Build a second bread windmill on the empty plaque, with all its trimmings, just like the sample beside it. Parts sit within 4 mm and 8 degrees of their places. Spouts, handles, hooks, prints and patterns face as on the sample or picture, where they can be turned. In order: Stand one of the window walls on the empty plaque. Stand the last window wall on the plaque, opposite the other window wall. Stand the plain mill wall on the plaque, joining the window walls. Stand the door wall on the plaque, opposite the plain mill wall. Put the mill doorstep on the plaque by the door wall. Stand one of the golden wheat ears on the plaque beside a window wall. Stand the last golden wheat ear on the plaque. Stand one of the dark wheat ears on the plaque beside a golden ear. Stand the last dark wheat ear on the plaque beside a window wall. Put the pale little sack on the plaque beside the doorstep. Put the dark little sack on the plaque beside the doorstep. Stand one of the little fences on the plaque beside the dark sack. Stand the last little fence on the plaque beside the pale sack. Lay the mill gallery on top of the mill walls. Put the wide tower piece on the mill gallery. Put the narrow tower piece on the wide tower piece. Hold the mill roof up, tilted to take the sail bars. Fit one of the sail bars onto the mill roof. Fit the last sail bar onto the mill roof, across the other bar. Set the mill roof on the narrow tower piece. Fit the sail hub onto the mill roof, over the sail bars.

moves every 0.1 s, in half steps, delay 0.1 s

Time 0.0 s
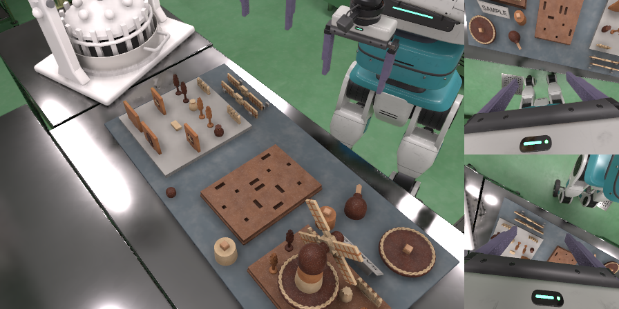C550 R513676516500600500584500445128e513621590 L562679451500600500417500555128e629621419

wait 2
R499502498499502498500
R496504498496504498500
R492506495495504496500
R491508494493506493500
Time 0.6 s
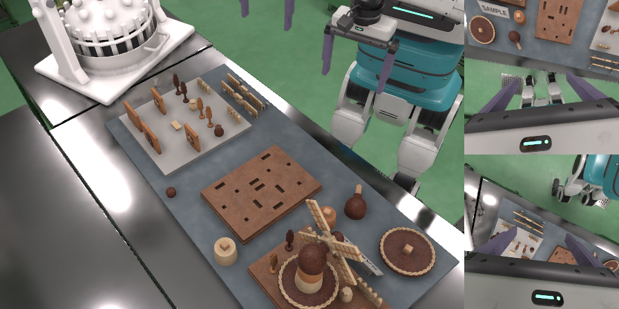C550 R512677515502600498582497443128e512624590 L562679451500600500416500555128e629622419

R489512490492508491500
R488516489489508490500
R487518484488508489500
R487520480489510486500e486540500
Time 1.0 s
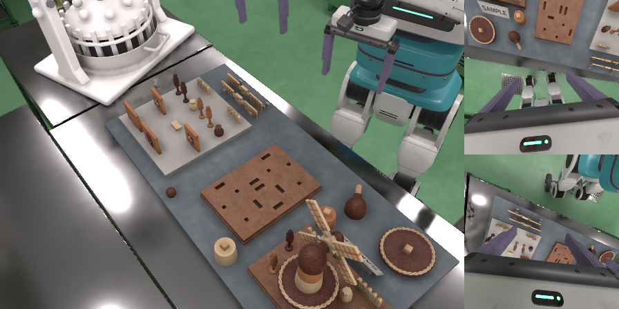C550 R510680513510599489578486439128e510632592 L562679451500600500416500555128e629622419

R486526475489510486500e482548498
R489530469489508486500e478554492
R492530465490506485500e476552485
R496532460492504484500e472552475
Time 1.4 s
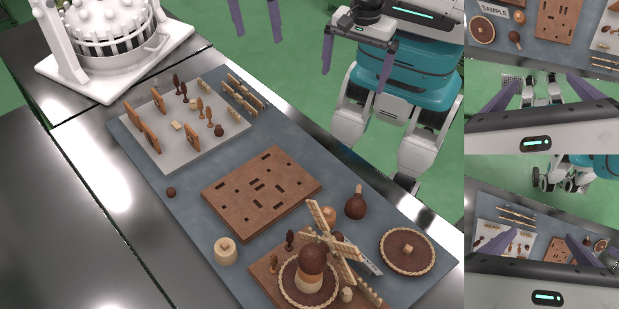C550 R508686506520596480572472436128e505643590 L562679451500600500416500555128e629622419

R497534452493502485500e469552470
R503536446494500487500e471548462
R506536444495496489500e471542455
R510536441497494492500e471534447 Le500500500
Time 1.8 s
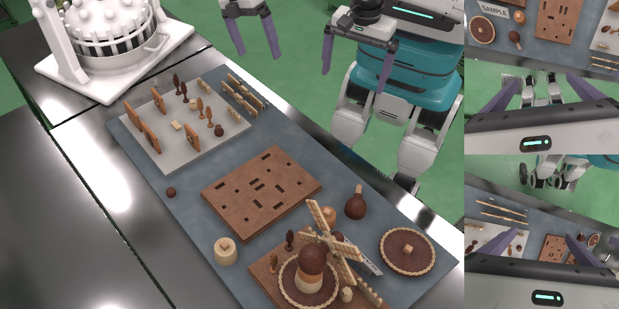C550 R508694494531592476568461438128e498654582 L562679451500600500416500555128e629621419

R511534440500494496500e472522442
R512532437503494501500e471514433
R514534441507492503500e473504432
R510530446506490506500e478494433
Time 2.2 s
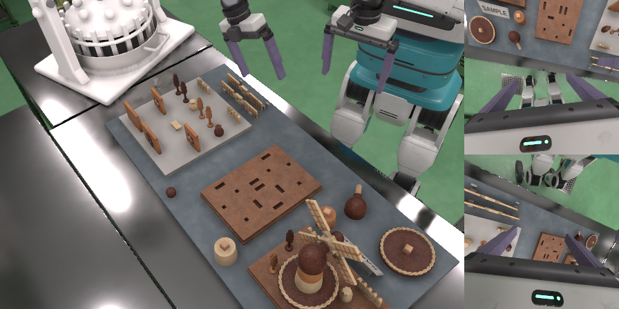C550 R511702481533592481571462441128e492657567 L562679451500600500416500555128e629621419

R506524451508492509500e483484437 Le500502500
R502524456508492512500e487476439 Le502502499
R497520462507492515500e492472443 Le502502499
R491516468509494518500e495466448
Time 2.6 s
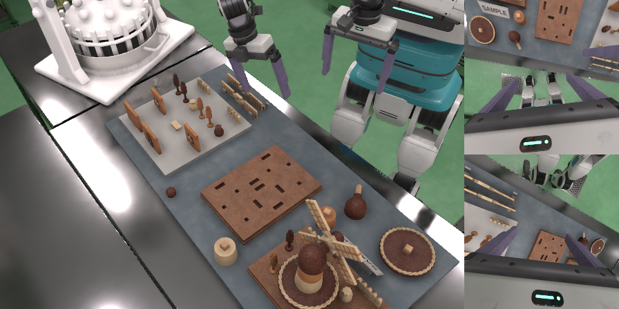C550 R511707471526596489578472444128e489652553 L562679451500600500416500555128e629622419

R487512473509496518500e498466449
R480510477507496519500e501466454
R478508481507498519500e503464465
R477504486506498517500e505466471
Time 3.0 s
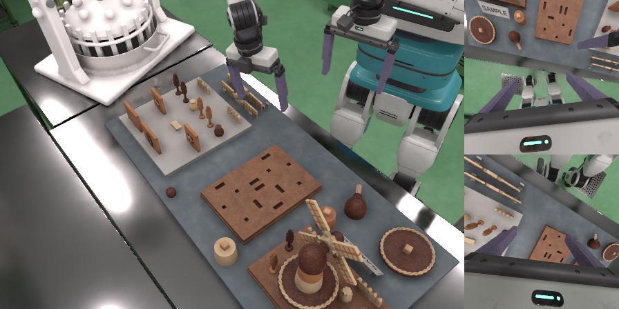C550 R507709466513599496582487445128e489645543 L562679451500600500416500555128e629622419

R479500490505498516500e505470475
R480498491504500514500e504478481
R482498495503500512500e505480485
R488498496503500508500e503486491
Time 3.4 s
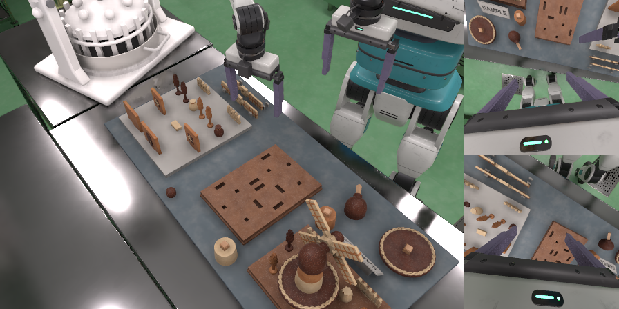C550 R503709464502600500583498445128e490639539 L562679451500600500416500555128e629622419

R493498497500500504500e502492496
R497500499
hold
hold
L512504492
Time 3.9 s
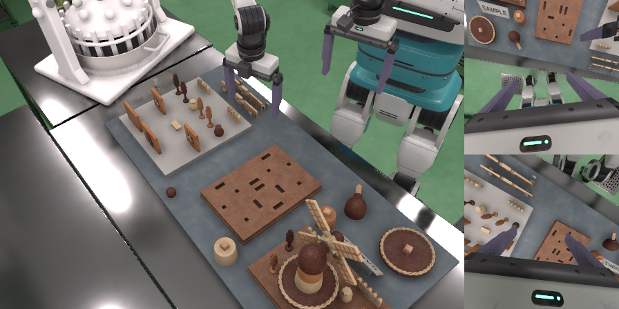C550 R502709464500600500584500445128e491638538 L562679451500600500416500555128e629622419

L525508484500498500500
L544516469500494500500
L562522455500490500500
L575526447500486500500
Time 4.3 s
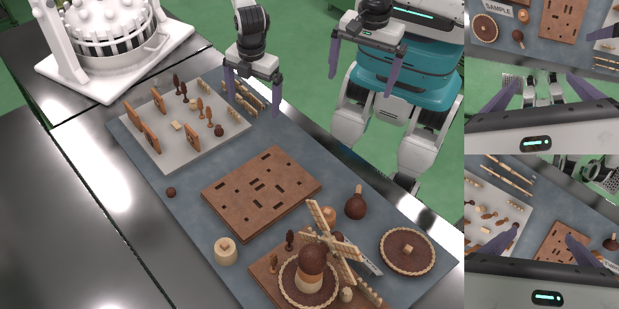C550 R502709464500600500584500445128e491638538 L569681446499600500415500552128e639624412

L583528444502486499500e589516464
L583530444501484497500e592518469
L581528445499484498500e592520476
L582528442499484498500e593524482
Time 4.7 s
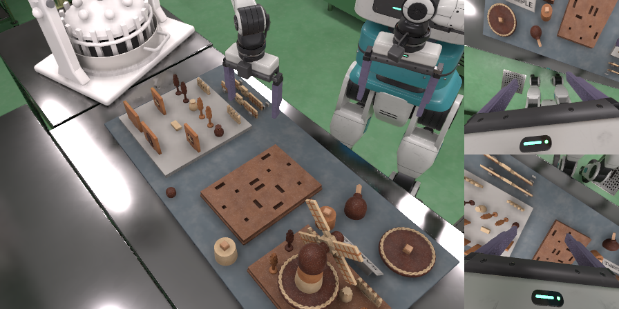C550 R502709464500600500584500445128e491638538 L587688434499600500409499542128e659628405

L583528444499484498500e593526490
L583528444499484498500e595528496
L580528443501486497500e592528502
L580528443501486497500
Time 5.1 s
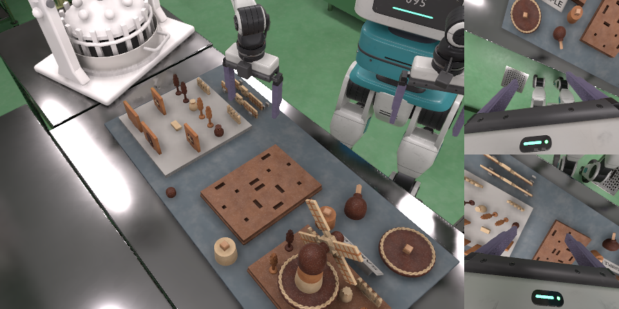C550 R502709464500600500584500445128e491638538 L605694421499600500405499531128e681635404

L581530445499484498500
L582528442500484500500
L583528444500484500500
L583528444499484498500
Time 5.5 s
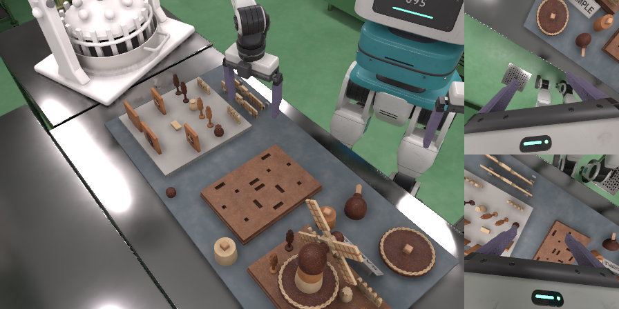C550 R502709464500600500584500445128e491638538 L623700409499600501402499519128e701642409

L580528443499484498500
L575526447499486498500
L569524453499488498500
L551518465
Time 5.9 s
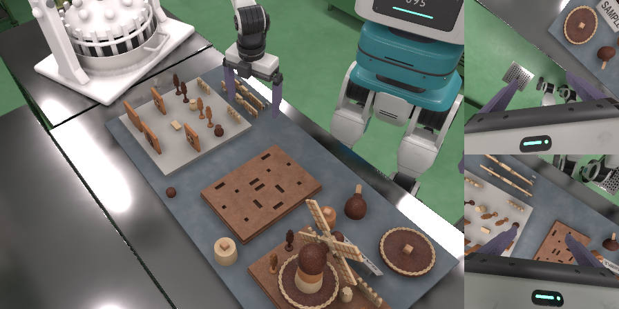C550 R502709464500600500584500445128e491638538 L640707397500600500400500508128e714648416

L531510478
L512504490499498498500
hold
hold
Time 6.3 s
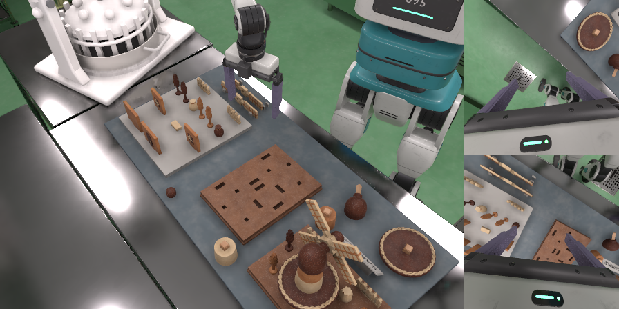C550 R502709464500600500583500445128e491638538 L646709393500600500400500506128e716649418

L500500500 B500500499
B500500490
B500500475
R498500501 L497498499 B500500458
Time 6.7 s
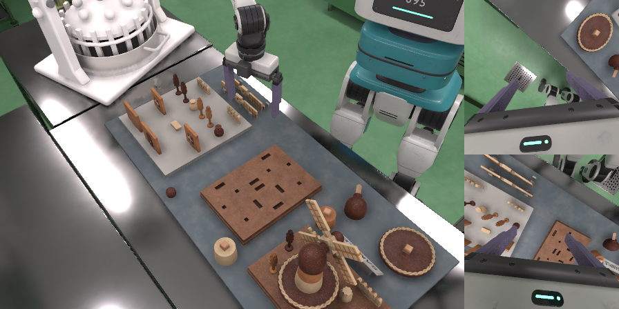C550 R501709466500600500582500443128e491638543 L644709392500600500400500508128e713649415

B500500445
R499500503 L497500499 B500500438
R499500503 L498500501e504492502 B500500438
B500500443
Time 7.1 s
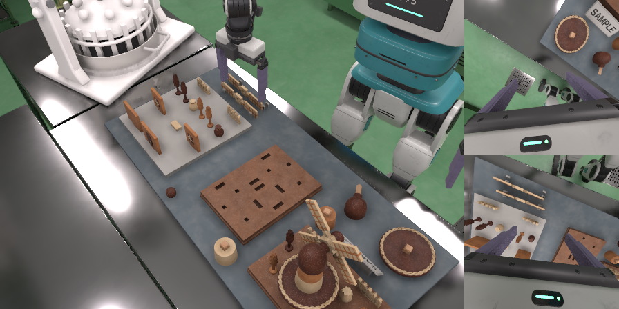C550 R493709488500600500571500430128e497638566 L621709391500600500403500524128e692649401

B500500454
B500500469
R501500497 L502502499 B501500487
R501500494 L503502498 B507500498
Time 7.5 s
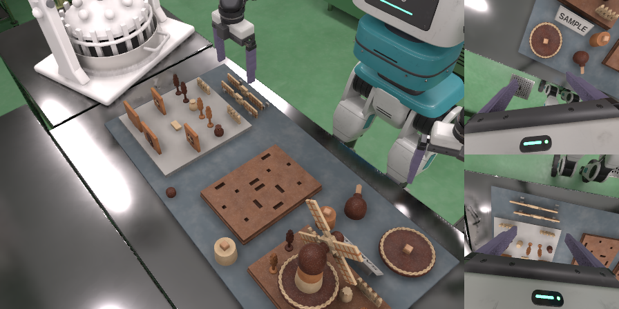C550 R490709505500600500562500422128e502638579 L605709392500600500407500536128e679648394

B521500501
B536500501
B548500500
R497502499 B554500500
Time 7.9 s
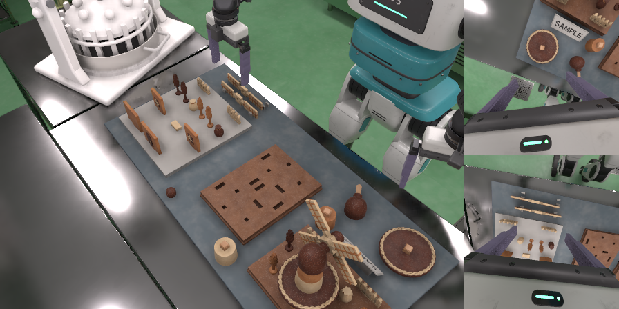C550 R481708497500600500562500422128e491638569 L597709385500600500407500536128e669648386

L500500500 B555500500
B550500500
B541500500
B527500500
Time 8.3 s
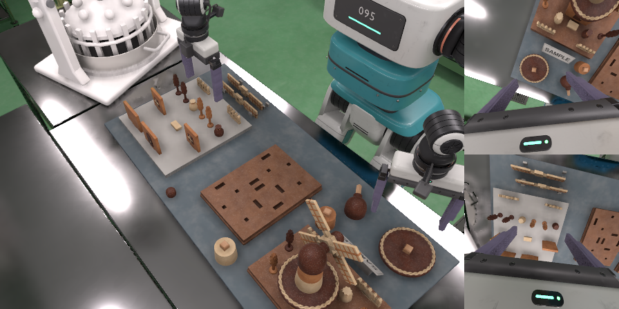C550 R463709483500600500562500422128e474638556 L579709370501600500407501536128e652648372

B511500500
hold
hold
hold
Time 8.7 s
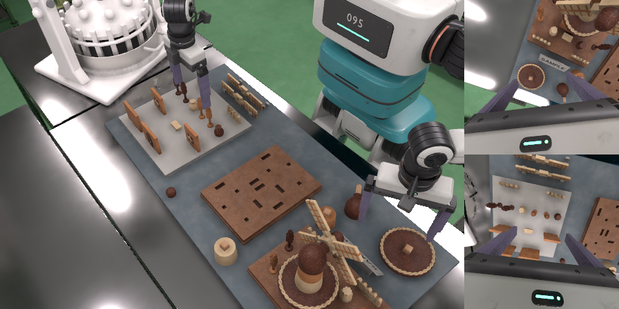C550 R460708480500600500562500422128e472638554 L575709367500600500407500536128e650648370

hold
hold
hold
R498506489500500500460
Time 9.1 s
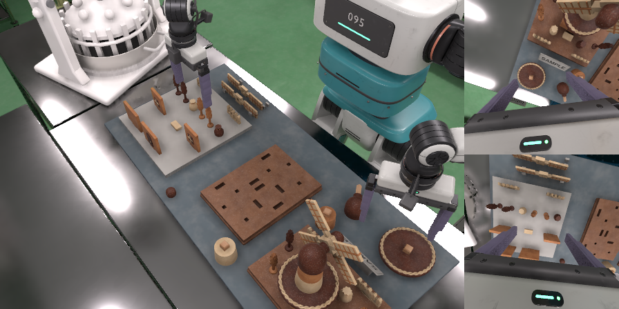C550 R460708480500600500562500422128e472638554 L575709368500600500407500536128e650648370

R496514472500502500460
R491520446500504500460
R487526428500504500500
R488544429500504500500
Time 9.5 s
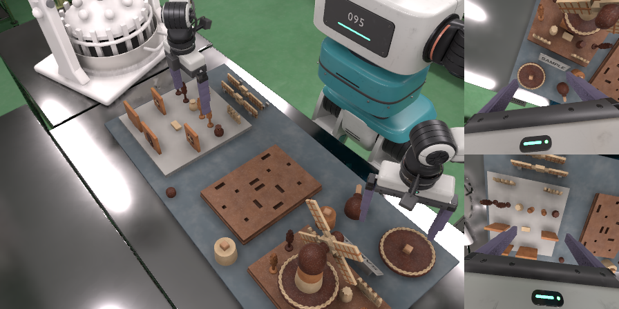C550 R458712471500600500561500421122e470639543 L575709368500600500407500536128e650648370

R491560446498504501475
R494556473
R497538492498502501500
R500518500
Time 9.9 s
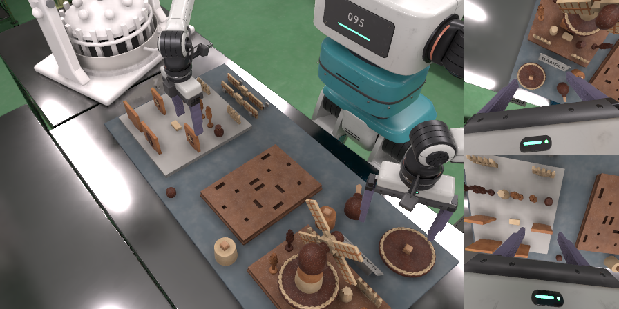C550 R456723462501600500559500419086e469644535 L575709367500600500407500536128e650648370

R500506500
hold
hold
hold
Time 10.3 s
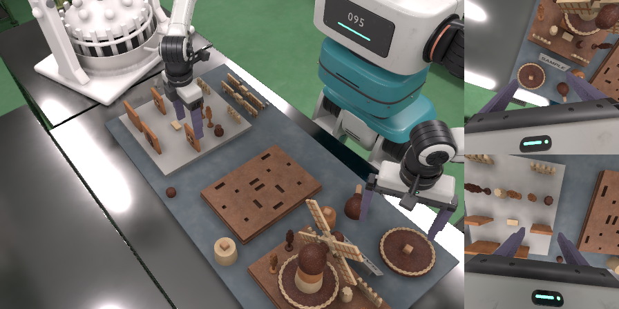C550 R456724462500600500559500419086e469644535 L575709367500600500407500536128e650648370

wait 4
R501508502
R501520502
R500536500
R499546498e499512491
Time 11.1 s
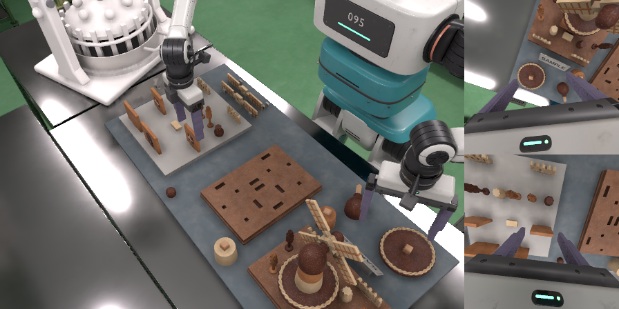C550 R457729462500600500559500419086e468646534 L575709367500600500407500536128e650648370

R500538500
R500524500
R500512500
hold
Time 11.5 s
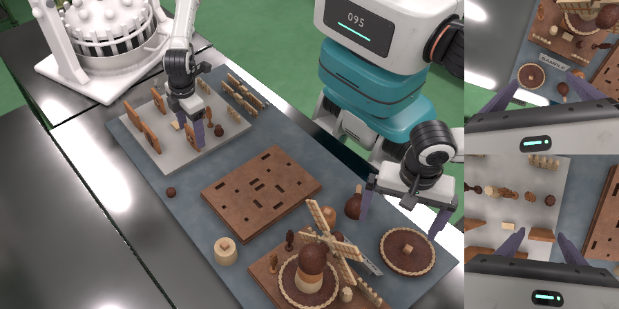C550 R456735462500600500559500419086e468648533 L575709367500600500407500536128e650648370

hold
R500500500500498500474
hold
hold
hold
